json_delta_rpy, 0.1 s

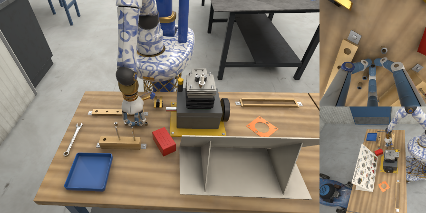R 466 50 755, 0 1 -100, 98 20 0, 8, tips 0 -11 146, 11 6 146, -11 5 146. Base. Camera 1024 341 1450, -68 -22 -70, -26 96 -4

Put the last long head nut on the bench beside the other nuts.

{"arm": {"grip": 0.00, "thumb": {"thumb_x": 0.0, "thumb_y": -3.9, "thumb_z": 2.2}, "index": {"index_x": 3.6, "index_y": 2.0, "index_z": 2.0}, "middle": {"middle_x": -4.0, "middle_y": 2.9, "middle_z": 3.0}}}
